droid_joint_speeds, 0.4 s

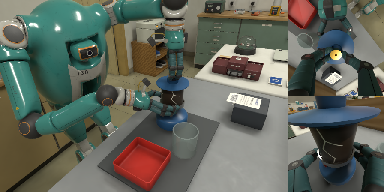R joints 42 21 -27 106 -136 45 -100, 539 58 102, 54 78 -33, 82 -57 -2, 82, tips 0 -51 146, 12 51 146, -12 46 147. L joints 106 40 -64 77 -87 101 -163, 545 67 220, 0 0 -100, -74 68 0, 22, tips 0 22 146, 12 -17 147, -12 -19 148. Torso joints 448. Base. Camera 867 -438 500, -58 63 -53, 76 65 -5

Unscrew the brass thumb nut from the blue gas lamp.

[0.00, 0.00, 0.00, 0.00, 0.00, 0.00, 0.00, 0.46, 0.000, 0.000, 0.000, 0.000, 0.000, 0.000, 0.000, 0.000, 0.000, 0.00, 0.00, -0.01, 0.00, 0.01, -0.01, 0.77, 0.96, 0.000, -0.042, -0.018, 0.000, 0.025, -0.012, 0.000, 0.024, -0.012, 0.000, 0.000, 0.000, 0.000]
